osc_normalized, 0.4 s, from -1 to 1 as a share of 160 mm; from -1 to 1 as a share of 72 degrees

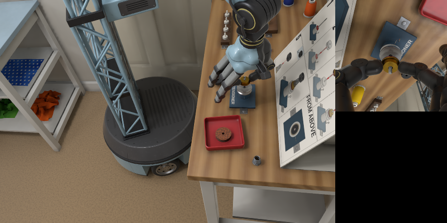R 339 -567 74, -2 16 -99, -100 -3 2, 25, tips 0 -26 158, 30 95 176, 0 22 160, -30 95 176. Camera 74 -1185 767, 1 65 -76, 96 -22 -17

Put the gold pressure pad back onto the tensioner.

[0.000, -0.004, -0.059, 0.000, 0.000, 0.000, 0.87, 0.000, 0.000, 0.000, 0.000, 0.000, 0.000, 0.000, 0.000, 0.000, 0.000, 0.000, 0.000]
